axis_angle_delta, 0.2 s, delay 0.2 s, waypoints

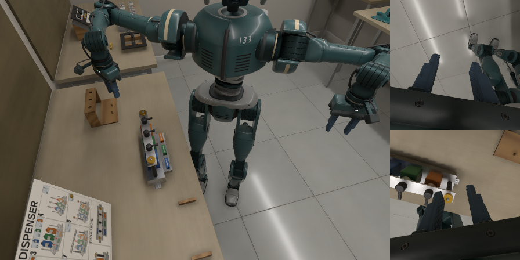R 261 -408 1112, 0 0 -100, -50 -87 0, 34. L 260 408 1110, -1 0 -100, -1 -100 0, 46. Base. Camera 876 94 1687, -64 -18 -74, -25 97 -2

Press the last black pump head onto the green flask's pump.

done
